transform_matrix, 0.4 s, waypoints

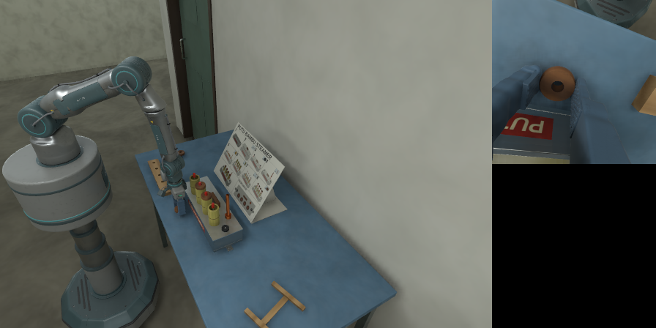R 422 -220 22, 0 11 -99, 0 99 11, 42. Base. Camera 203 -1251 1009, 39 70 -60, 88 -48 1
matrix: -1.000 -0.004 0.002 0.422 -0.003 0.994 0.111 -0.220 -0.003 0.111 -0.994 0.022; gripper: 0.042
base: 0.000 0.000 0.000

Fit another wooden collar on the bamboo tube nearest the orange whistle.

matrix: -1.000 -0.004 0.002 0.422 -0.004 0.999 0.041 -0.220 -0.002 0.041 -0.999 0.056; gripper: 0.033
base: -0.001 0.000 0.000
